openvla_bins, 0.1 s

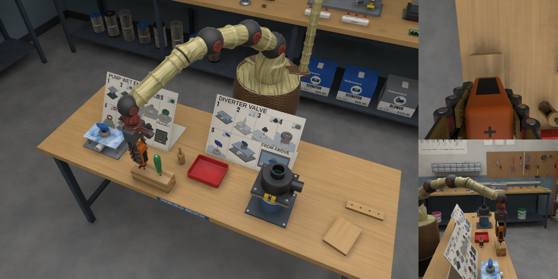R -295 66 1452, 2 68 73, 44 -66 61, 41. Base. Camera 1259, -2 -69 -72

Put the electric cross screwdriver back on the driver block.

128 128 128 128 128 128 115 128 128 128
